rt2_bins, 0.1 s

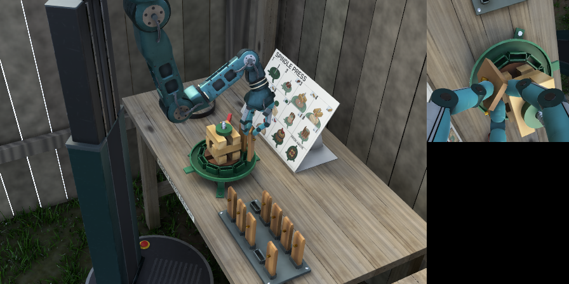R 364 136 223, -17 -15 -97, -97 18 14, 16, tips 0 -15 154, 15 9 154, -15 9 154. Base. Camera 506 -1269 1302, -15 76 -63, 98 19 1

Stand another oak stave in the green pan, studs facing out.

0 125 136 124 128 128 138 252 128 128 128 128 128 128 128 128 128 128 128 128
